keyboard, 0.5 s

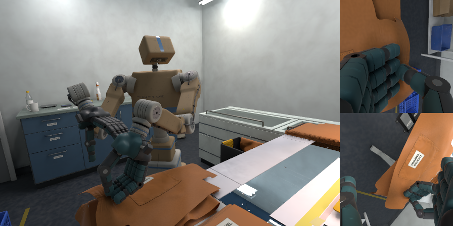R -273 280 707, 47 82 -33, 82 -54 -17, 156, tips 0 -96 181, 43 93 184, 14 93 184, -14 93 184, -43 93 184. L -185 335 489, -40 81 -43, -71 -57 -41, 0, tips 0 12 178, 43 -4 183, 14 -4 183, -14 -4 183, -43 -4 183. Camera 1202, -1 21 98, 100 5 0

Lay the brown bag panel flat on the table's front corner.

L> d1 s1 i2 e3 j4
